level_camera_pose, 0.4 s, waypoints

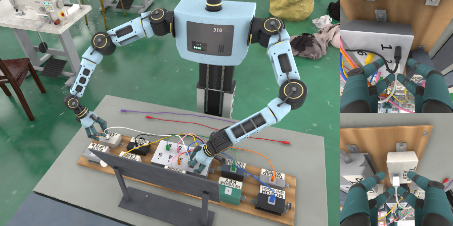R -411 996 885, 46 88 -15, 35 -2 93, 43, tips 18 -29 131, 19 30 132, -19 9 130, -19 -9 129. L 33 981 677, -46 87 19, -30 6 -95, 45, tips 19 30 131, 19 -31 131, -19 -10 131, -19 8 129. Base. Camera 1085, -5 70 71, 100 7 0
R397749471546588485535498593043t500500500i500500500m500500500r500500500 L508745419454587519470506405045t500500500i500500500m500500500r500500500 B500500500

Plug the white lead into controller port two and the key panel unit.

R397754471545588485535497593043m499487493r500511495 L509751419455587520470506405044m499512495r500489495
